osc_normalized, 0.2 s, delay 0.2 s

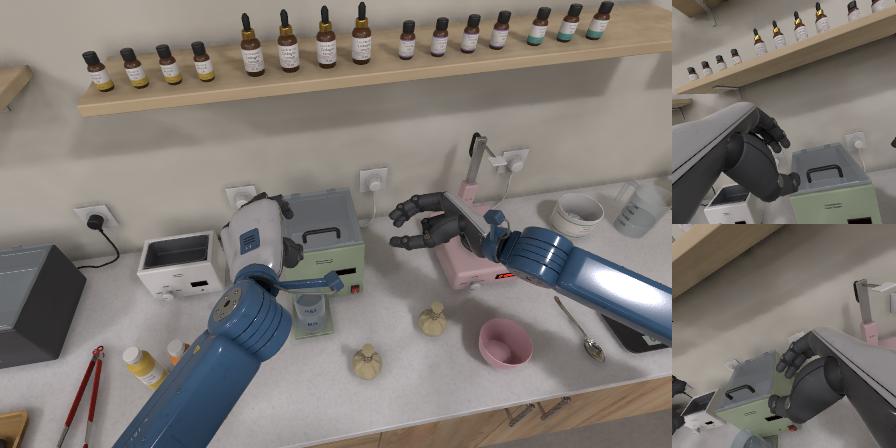R 786 5 295, 28 83 -48, 95 -32 0, 44, tips 22 33 177, 33 98 178, 9 98 178, -14 57 94, -30 55 85. L 775 236 348, 59 -26 -76, -81 -23 -55, 51, tips 22 -30 176, 30 -101 178, 6 -103 178, -18 -104 173, -39 -107 155. Camera 286 204 887, 67 -8 -74, -16 -99 -3

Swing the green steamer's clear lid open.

[0.005, 0.018, -0.021, -0.002, 0.003, 0.015, 0.47, 0.000, -0.013, 0.001, 0.000, 0.016, 0.002, 0.000, 0.000, -0.001, 0.000, 0.000, 0.011, -0.006, -0.005, 0.008, 0.065, -0.107, -0.071, 0.070, -0.018, -0.079, 0.25, 0.000, 0.000, 0.000, 0.000, 0.000, 0.000, 0.000, 0.000, 0.000, 0.000, 0.000, 0.000, 0.000, 0.000, 0.000]
